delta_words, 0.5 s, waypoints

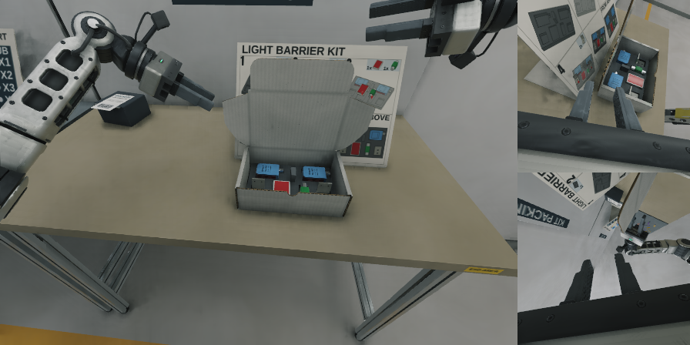R 188 55 423, -88 21 43, -21 64 -74, 32. L -111 201 456, 82 57 9, 11 0 -99, 30. Base. Head 10 42. Camera 394, 0 67 74, 100 0 0

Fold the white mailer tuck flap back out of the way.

R right 26 down 60 away 6 tipnear 28 ccw 12 tipleft 19 L right 0
